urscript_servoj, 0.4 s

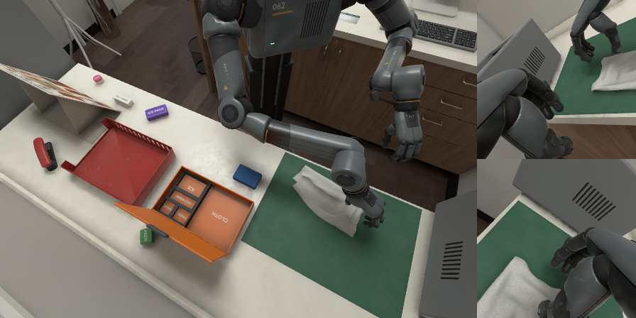R joints 48 14 -50 76 37 -59 15, 643 76 75, 1 1 -100, 74 67 1, 49, tips 17 14 123, 27 80 125, 6 80 124, -16 80 121. L joints -5 52 -22 134 14 -63 45, 500 227 128, 18 -3 -98, -98 9 -18, 36, tips 17 -21 123, 26 -73 125, 6 -73 125, -15 -73 121. Torso joints 796. Base. Camera 747 -298 800, -45 5 -89, 22 97 -5
servoj([0.8336, 0.2523, -0.8652, 1.3293, 0.6374, -1.0235, 0.2628]) # right
rq_move(124) # right
set_thumb([0.017, 0.014, 0.123]) # right
set_index([0.027, 0.080, 0.125]) # right
set_middle([0.006, 0.080, 0.124]) # right
set_ring([-0.016, 0.080, 0.121]) # right
servoj([-0.0842, 0.9047, -0.3887, 2.3388, 0.2366, -1.0946, 0.7857]) # left
rq_move(159) # left
set_thumb([0.017, -0.021, 0.123]) # left
set_index([0.026, -0.073, 0.125]) # left
set_middle([0.006, -0.073, 0.125]) # left
set_ring([-0.015, -0.073, 0.121]) # left
set_torso([0.796])
set_base([0.000, 0.000, 0.0000])

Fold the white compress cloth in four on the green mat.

servoj([0.8346, 0.2438, -0.8696, 1.3121, 0.6345, -1.0121, 0.2608]) # right
rq_move(123) # right
set_index([0.026, 0.079, 0.125]) # right
set_ring([-0.015, 0.079, 0.121]) # right
servoj([-0.0851, 0.9050, -0.3879, 2.3388, 0.2369, -1.0938, 0.7855]) # left
set_base([0.000, 0.000, -0.0002])
